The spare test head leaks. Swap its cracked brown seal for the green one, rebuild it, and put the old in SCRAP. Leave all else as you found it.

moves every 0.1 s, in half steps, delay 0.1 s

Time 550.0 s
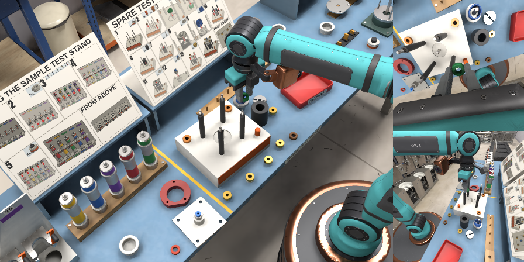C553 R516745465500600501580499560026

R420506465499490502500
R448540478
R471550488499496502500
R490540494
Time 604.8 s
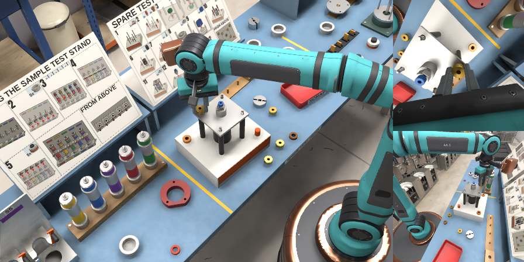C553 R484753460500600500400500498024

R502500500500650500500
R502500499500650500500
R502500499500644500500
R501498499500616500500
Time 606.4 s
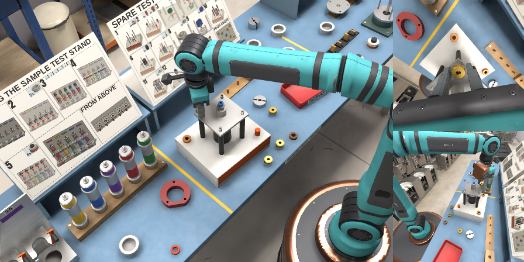C553 R484753460500600500477500597033

R502498501500358500500
R503498499499354502500
R501498499500352503500
R502498499501350502500
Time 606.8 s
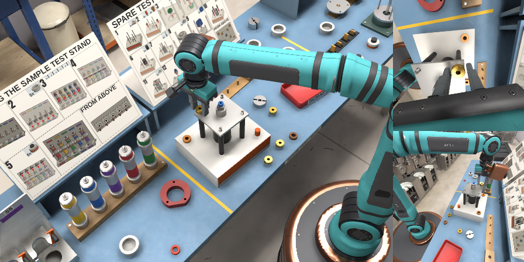C553 R484753460501600500418501557033

R502498499501350502500
R502498500500352502500
R502498500500352502500
R502496500500352502500
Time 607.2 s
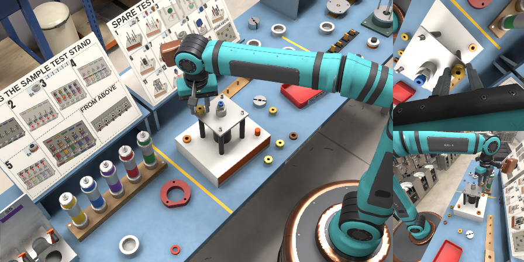C553 R484753460500600500403500477033

R503496499500352500500
R503498500500352500500
R502498499500352500500
R502498499498352501500
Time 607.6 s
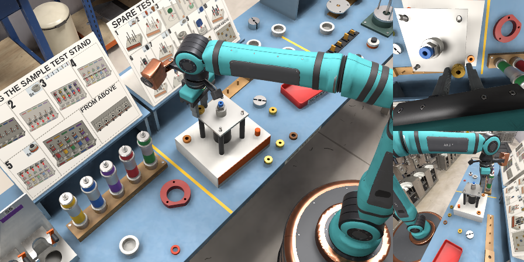C553 R484753460500600501451501413033

R502498499498350501500
R502498500500350500500
R502498500500352500500
R503498499500352500500
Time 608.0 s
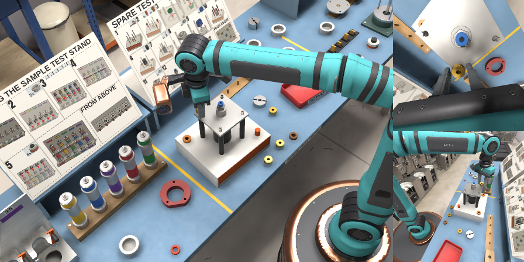C553 R484753460499600500533501405033

R503498499498352499500
R503498500500352497500
R503498501501352497500
R502498499502352499500
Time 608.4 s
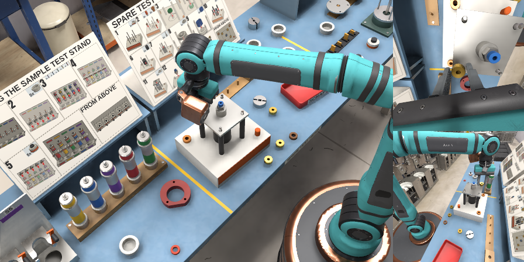C553 R484753460499600500592501460033

R502498500500350500500
R502498500500350500500
R502498500500358498500
R502498501501390498500
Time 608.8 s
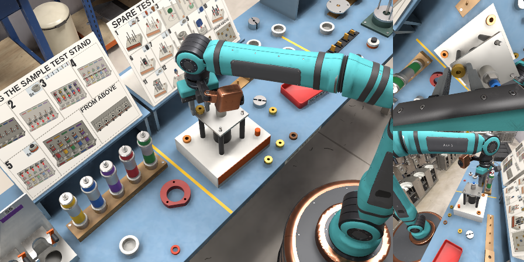C553 R484753460499600500591501542033

R501498498501428498500
R501498499500464500500
hold
hold
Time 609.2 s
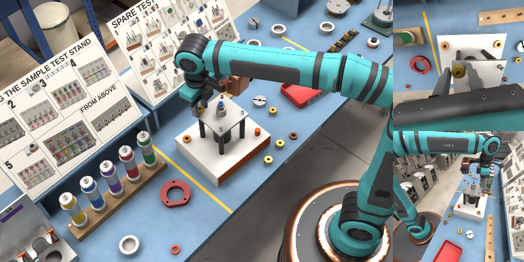C553 R484753460500600500559500581033

R503496501502500499467
hold
hold
R502498499501500502500
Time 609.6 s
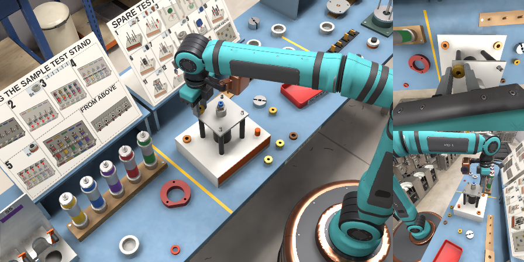C553 R484753460500600500558500582024

R502498499501508502500
R502498499500546500500
R502498499500592500500
R502498499500626500500
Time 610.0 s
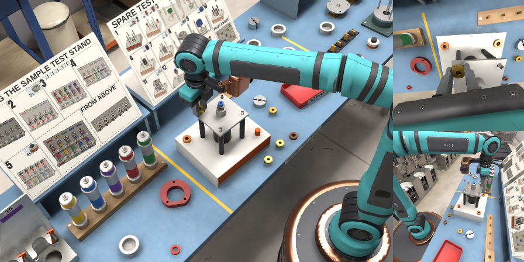C553 R484753460500600500567500574024

R501498499500642500500
R503498499500646500500
R503498499500648500500
R502498498500648500500
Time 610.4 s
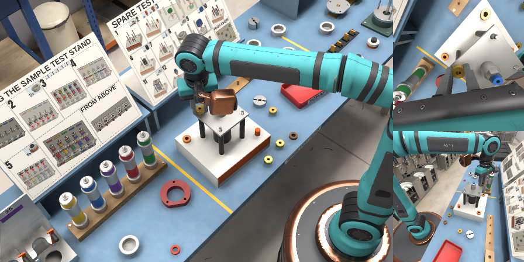C553 R484753460500600500600500505024

R502498498500648500500
R502498499500648500500
R502498499500648500500
R502498499500650500500
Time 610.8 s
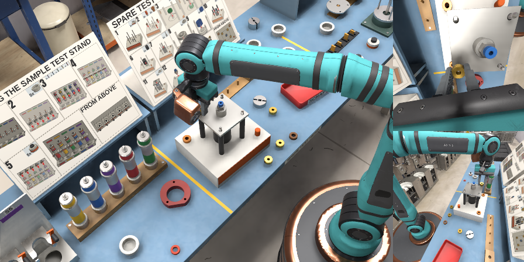C553 R485754460500600500571500430024

R501498498500650500500
R501498498500650500500
R500498500500648500500
R500498500500648502500
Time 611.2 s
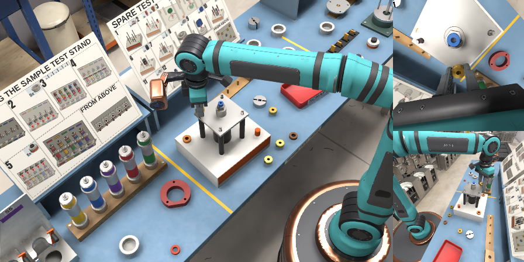C553 R485754460500600500495500400024

R500498500500648502500
R500498500500648500500
R500498500500648500500
R500498500500648500500
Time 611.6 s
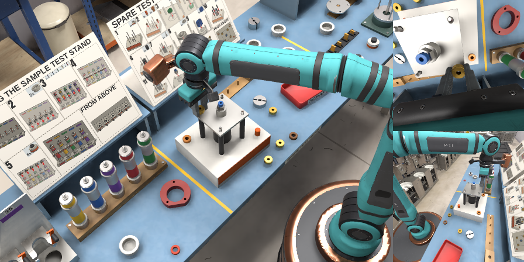C553 R485754460500600500423500436024

R500498500500650500500
R502498501500650500500
R502498500500650500500
R502498500500648500500
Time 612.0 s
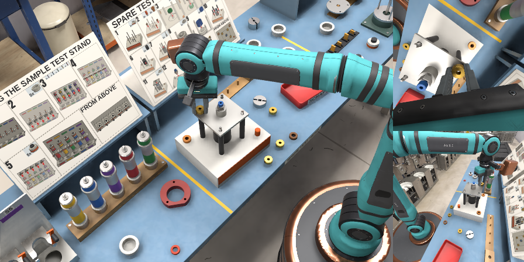C553 R484754459500600500401500514024

R502498499500648500500
R502498499500648500500
R503498500500644500500
R503498500500616500500
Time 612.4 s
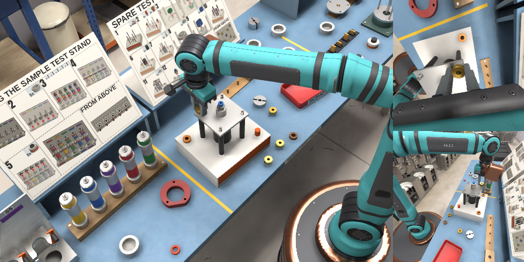C553 R484754460500600500444500583024

R502498501500584500500
R502498501500546500500
R502498500500522500500
hold
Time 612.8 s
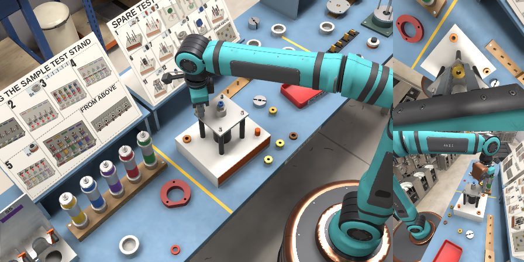C553 R484754460500600500487500599024

hold
hold
R502498500500500500515
R502498500500500500509
hold
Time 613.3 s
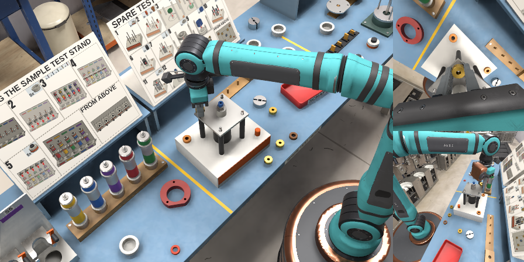C553 R484754460500600500488500599028

hold
R502496498500492500500
R502496498500454500500
R502498498500408500500
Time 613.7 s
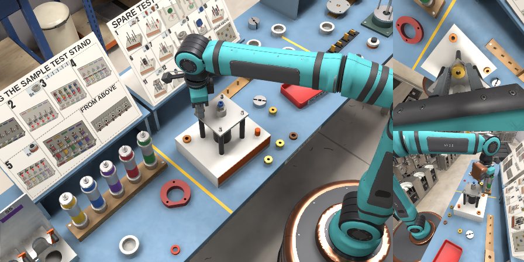C553 R484754460500600500486500599033

R502498500500374500500
R502498501500358500500
R503498499502352501500
R501498498502352501500
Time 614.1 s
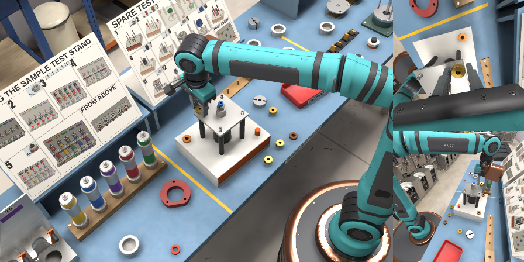C553 R484754460501600500428501569033

R502498499501352502500
R502498499501352502500
R502498500500350502500
R502496500500350502500
